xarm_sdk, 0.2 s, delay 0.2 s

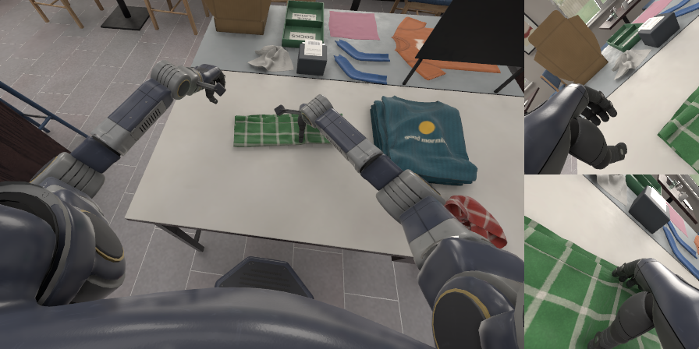R 656 -61 816, 1 0 -100, 100 1 1, 96, tips 15 -10 124, 21 106 124, 4 107 125, -13 104 121, -28 100 104. L 655 238 943, 25 -4 -97, -95 16 -26, 41, tips 15 -19 124, 21 -75 125, 4 -75 125, -12 -76 121, -28 -77 110. Base. Head 8 62. Camera 98 10 1461, 46 7 -88, 14 -99 0
right.set_servo_cartesian([655.6, -61.0, 815.6, 179.3, 0.2, 90.7])
right.set_gripper_position(850)
right.move_thumb(14.7, -9.9, 123.7)
right.move_index(21.2, 106.5, 123.9)
right.move_middle(3.7, 107.1, 125.2)
right.move_ring(-12.8, 104.1, 121.4)
right.move_little(-27.8, 100.5, 104.4)
left.set_servo_cartesian([654.7, 238.0, 942.6, -165.1, 0.0, -99.5])
left.set_gripper_position(366)
left.move_thumb(14.7, -18.7, 124.0)
left.move_index(21.2, -74.6, 124.9)
left.move_middle(3.9, -75.5, 125.0)
left.move_ring(-12.5, -75.9, 121.4)
left.move_little(-27.5, -77.5, 109.6)
base.move(0.0, 0.0, 0.0)
head.move(8.1, 61.9)

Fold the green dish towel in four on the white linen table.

right.set_servo_cartesian([659.9, -60.7, 814.3, 179.4, 0.1, 90.7])
right.move_thumb(15.8, -14.9, 121.8)
right.move_index(20.2, 106.5, 123.9)
right.move_middle(3.4, 111.3, 125.0)
right.move_ring(-12.0, 106.2, 121.9)
right.move_little(-27.7, 104.8, 102.2)
left.set_servo_cartesian([654.9, 238.0, 942.4, -165.1, 0.0, -99.5])
left.set_gripper_position(367)
left.move_thumb(14.8, -18.6, 124.1)
left.move_little(-27.5, -77.6, 109.5)
base.move(0.0, -0.2, 0.0)
